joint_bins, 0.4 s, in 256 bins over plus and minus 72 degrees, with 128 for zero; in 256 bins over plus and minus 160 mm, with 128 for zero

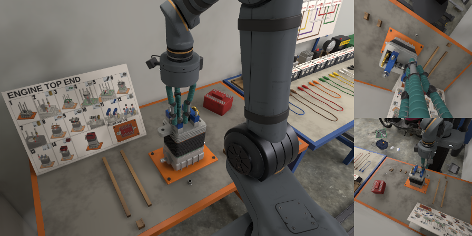R joints 17 -20 7 120 -18 62 96, 485 -36 239, -1 -2 -100, -95 32 0, 22. Torso joints 790. Base. Camera 36 242 684, 65 -39 -65, -50 -87 2

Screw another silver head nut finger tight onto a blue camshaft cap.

129 128 127 125 127 133 125 53 128 128 128 128
